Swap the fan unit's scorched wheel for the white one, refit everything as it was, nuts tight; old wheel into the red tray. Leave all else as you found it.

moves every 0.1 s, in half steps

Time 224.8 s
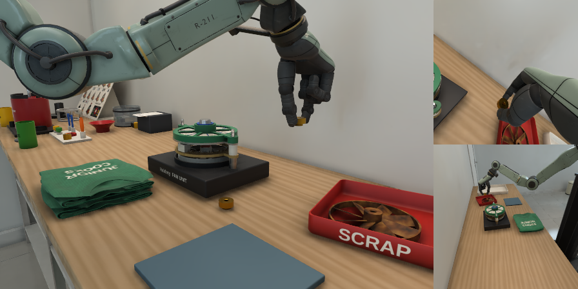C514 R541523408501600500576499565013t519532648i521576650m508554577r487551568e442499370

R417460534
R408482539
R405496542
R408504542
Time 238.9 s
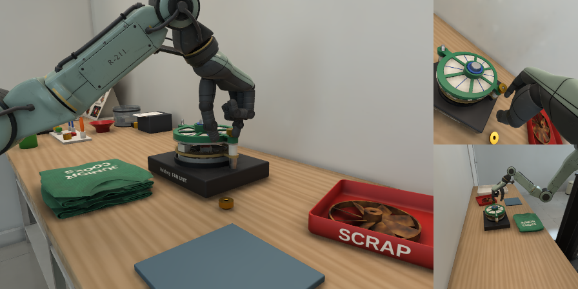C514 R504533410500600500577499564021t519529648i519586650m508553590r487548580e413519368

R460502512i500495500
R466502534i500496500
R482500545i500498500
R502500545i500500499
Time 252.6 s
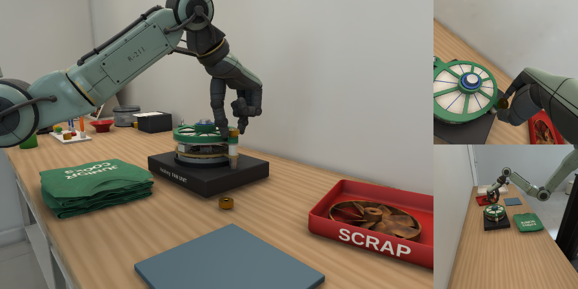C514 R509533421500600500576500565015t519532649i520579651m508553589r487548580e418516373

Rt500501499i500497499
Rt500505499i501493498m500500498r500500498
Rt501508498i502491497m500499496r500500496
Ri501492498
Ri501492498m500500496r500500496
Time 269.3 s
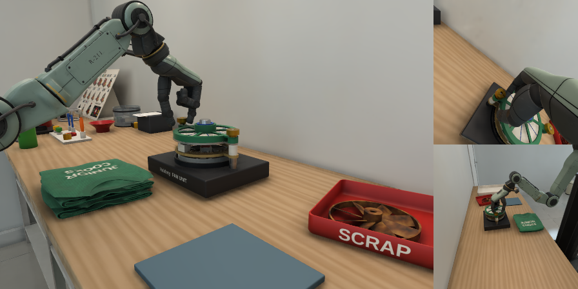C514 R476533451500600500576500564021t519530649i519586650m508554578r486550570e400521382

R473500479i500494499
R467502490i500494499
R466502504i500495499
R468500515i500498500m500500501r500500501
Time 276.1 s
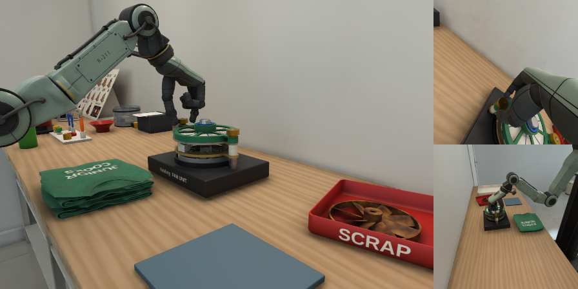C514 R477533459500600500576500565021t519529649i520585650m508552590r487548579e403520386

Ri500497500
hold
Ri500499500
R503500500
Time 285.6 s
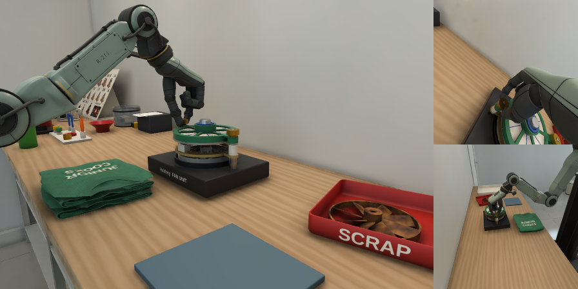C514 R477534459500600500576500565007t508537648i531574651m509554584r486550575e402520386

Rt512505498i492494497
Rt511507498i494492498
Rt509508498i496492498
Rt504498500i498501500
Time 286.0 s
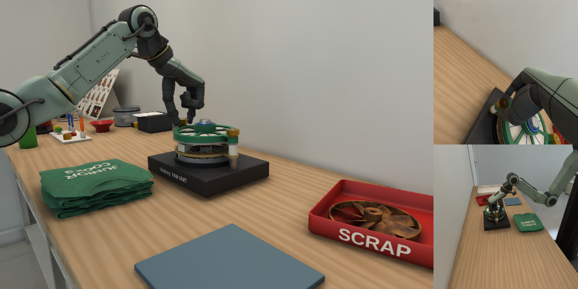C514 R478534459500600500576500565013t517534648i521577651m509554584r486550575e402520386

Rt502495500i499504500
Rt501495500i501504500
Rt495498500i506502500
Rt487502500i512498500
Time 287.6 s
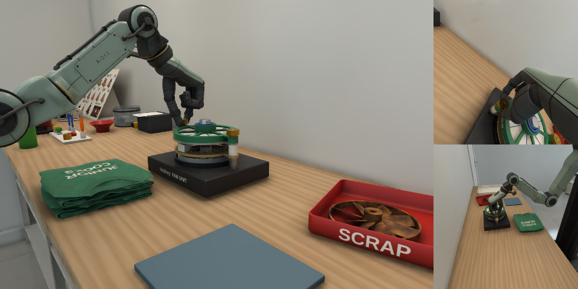C514 R477534459500600500576500565009t509536648i528575651m509554584r486550575e402520386

Rt513506499i493494498
Ri495493498
Rt507507498
Rt505503499i499497499
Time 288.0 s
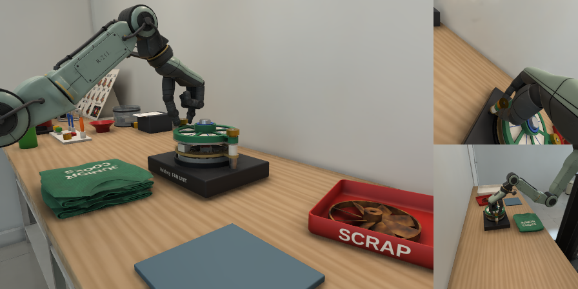C514 R477533459500600500576500565012t515534649i522577651m509554584r486550575e402520386

Rt504496499i499503499
Rt503495500i499505500
Ri499504500
hold
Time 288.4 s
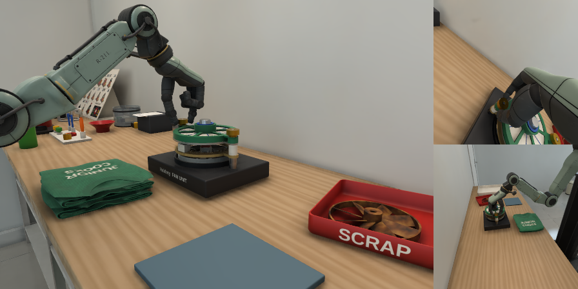C514 R477533459500600500576500565020t518529648i521582650m509554584r486550575e402520386

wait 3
Rt501501500i499501499m499500503r500499503
Rr500498505
Ri500498500m499499505
Rt500504500i500497500m500499503
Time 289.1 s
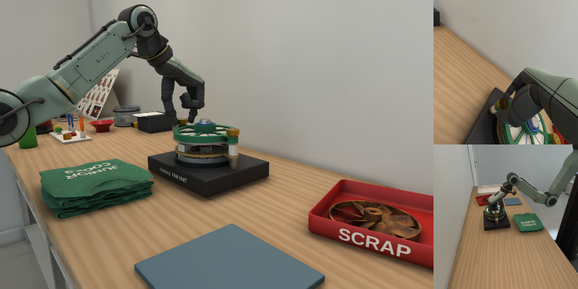C514 R477533459500600500576500565019t519530648i520582650m508553588r487548579e402520386

Rt500504500i500496500
Rt500504500i500495500
Rt500499500
Rt500501500i500499500
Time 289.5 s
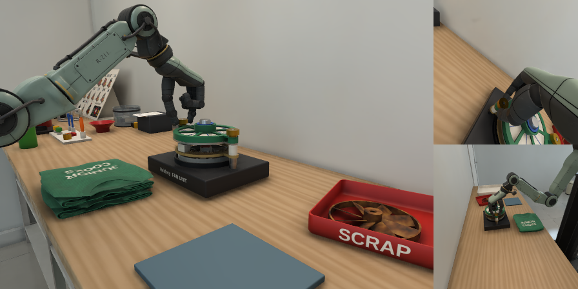C514 R477533459500600500576500565015t519531649i520578650m508552590r486548580e402520386

Rt501505499i501496499m500500499r500500499
Rt501509498i501494498m500500496r500500496
hold
Ri501493498m500500496r500500496
Rm500500496r500500497
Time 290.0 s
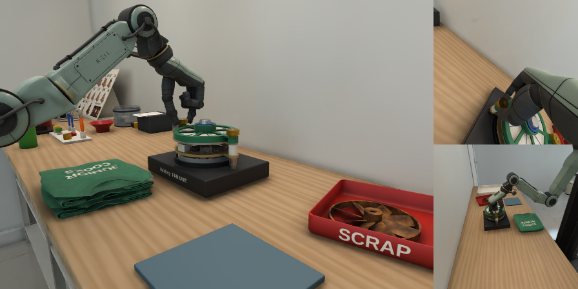C514 R477533459500600500576500565013t519533648i521578650m508553586r487548576e402520386

Rm500500496r500500497
Rm500500496r500501497
Rm500500496r500501497
hold
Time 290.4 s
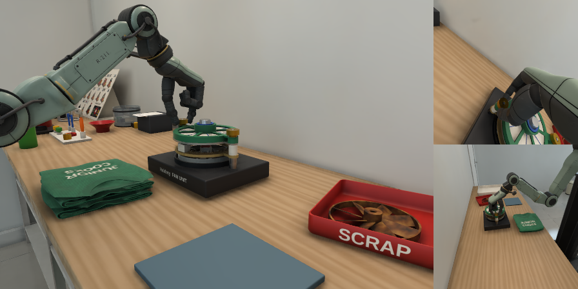C514 R477533459500600500576500565013t519533648i521578650m508553580r486549572e402520386

Rm500500497r500501497
hold
Rm500501497r500501498
Rr500501498
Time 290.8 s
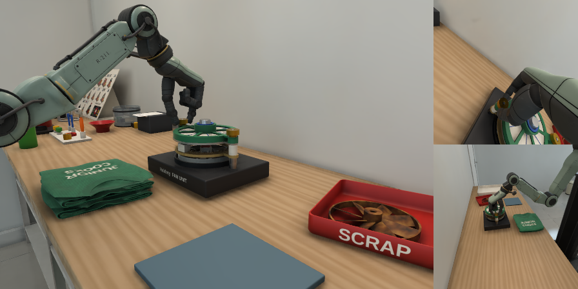C514 R477533459500600500576500565013t519533648i521578650m508553577r486550569e402520386

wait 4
Rt501505499i501495499m500500501r500500501
Rt500497500i500503500m500500502r500499502
Rt498495500i501505500m500500503r500499503
Rt493497500i507503500m500500504r500499503
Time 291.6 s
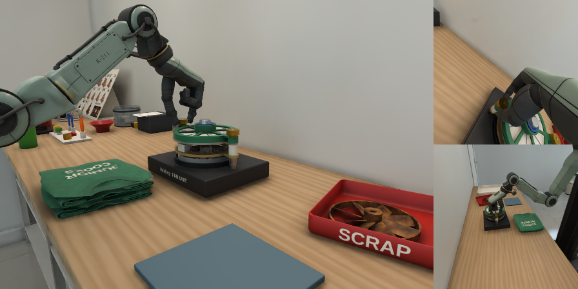C514 R477533459500600500576500565017t519531648i521580650m508554578r486550569e402520386

Rt486502500i513498500r500500503
Rt483508500i516492500m500500503
Rt487510500i512491500r500500502
Rt496510500i505491500
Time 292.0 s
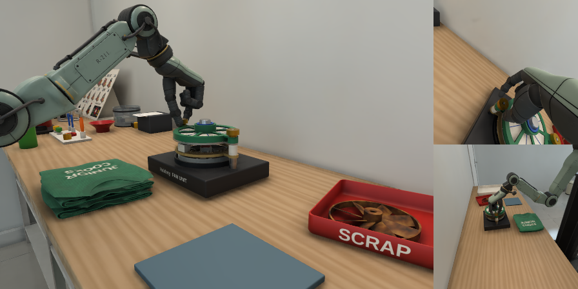C514 R477533459500600500576500565010t501536649i538575650m508554581r486550572e402520386

Rt504510500i498491499m500500501
Rt508510499i494490497r500500501
Rt508505500i495494498m500500501
Ri495495498
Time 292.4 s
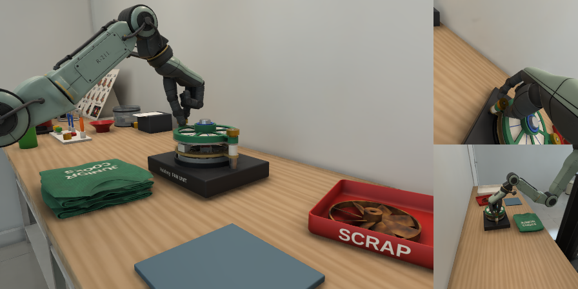C514 R477533459500600500576500565000t503542648i538569650m508554582r486550573e402520386

Rt508503500i494496498m500500501
Rt510503499i494496498
Rt512502499i493496498r500500501
Rt513503499i493496498
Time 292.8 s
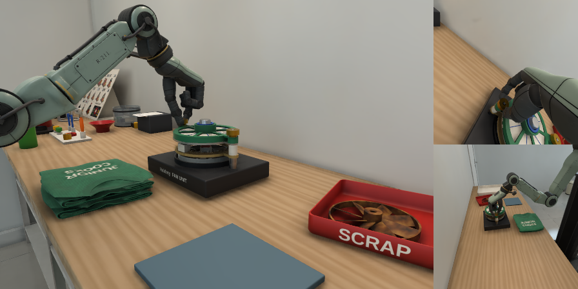C514 R477534459500600500576500565006t506538648i531573650m508554583r486550574e402520386

Rt514504499i492496498
Rt514505498i493494497
Rt513506498i494493497
Rt508506499i497493498
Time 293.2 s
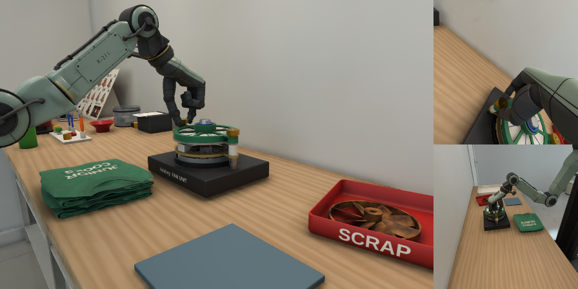C514 R478534458500600500576500565011t514535648i522576650m508554583r486550575e402520386

Rt506501499i498499499m500500501
Rt506495500i500505500
Rt505494500i500506500
hold
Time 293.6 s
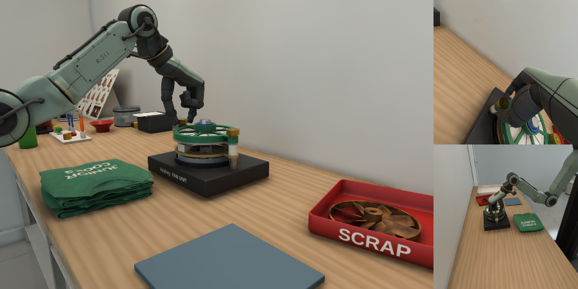C514 R477533459500600500576500565018t519530648i521581650m508554584r486550575e402520386

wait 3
Rm500500501
Rt501500501i499501500m500500503r500499504
Rr500499505
R500498500t501497500i499503500m500500503r500499504
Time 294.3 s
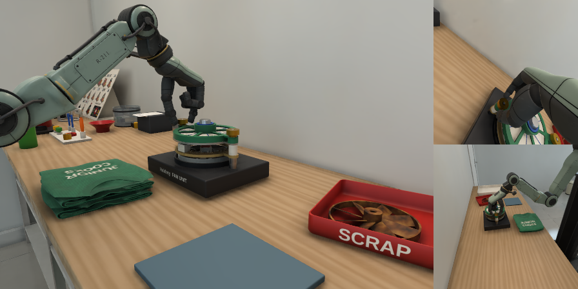C514 R477533459500600500576500565021t519529649i520583650m508553587r486549578e402520386

R500488500t500494500i499506500
R500474500t500491500i499509500
R500454500t500489500i499511500m500499501
R497436498t500489500i500511500
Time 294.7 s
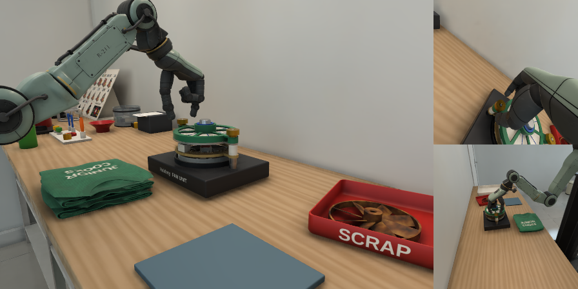C514 R477528459500600500576500565034t519520649i519593650m508553588r487548580e404518388

R486426489t500492500i500508500m500499501
R473424479t500495500
R461436469
R454452464
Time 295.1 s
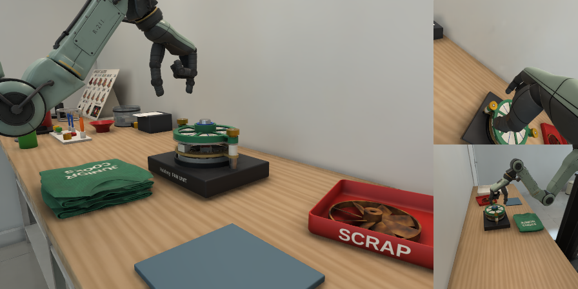C514 R472512454501600501576499564045t519512649i519600650m508552589r487548580e407516391

R461470469
R473484479
R487494490
R497498498
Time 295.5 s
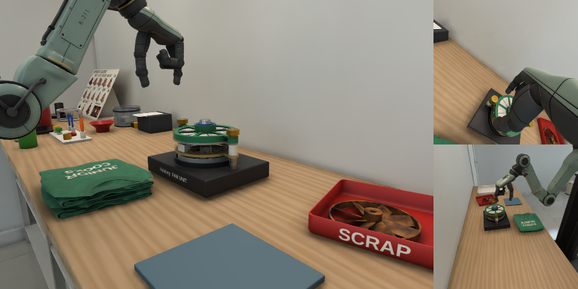C514 R466507449501600501576499564046t519512649i519600650m508552589r487548580e406517390

hold
hold
hold
hold
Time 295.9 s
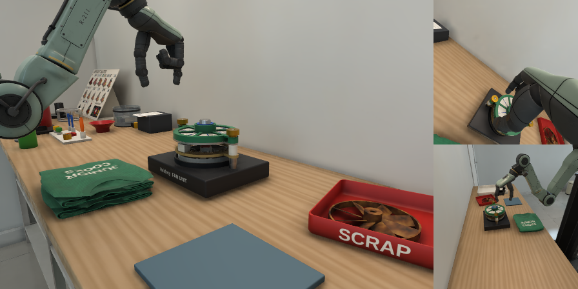C514 R466507449500600500576500565046t519512649i519600650m508552589r487548580e406517390

hold
hold
hold
hold
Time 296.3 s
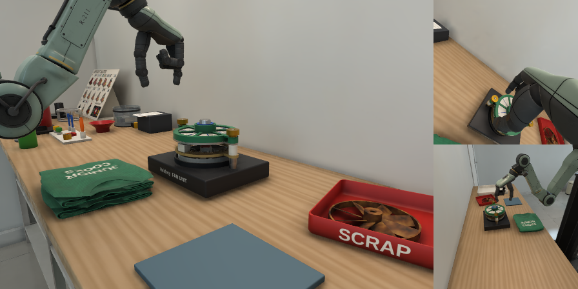C514 R466507449500600500576500565046t519512649i519600650m508552589r487548580e406517390

done
